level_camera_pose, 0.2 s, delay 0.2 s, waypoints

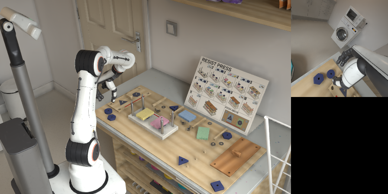R -278 1078 1602, 1 100 -2, -91 1 41, 56, tips 21 28 176, 34 105 178, 9 105 178, -14 57 94, -30 55 84. Base. Camera 1185, -3 56 83, 100 5 0
R430769650501600498409501541056t500500500i500500500m500500500r500500500l500500500 B500500500

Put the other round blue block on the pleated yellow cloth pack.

R430779651501600500410501544056i500499500
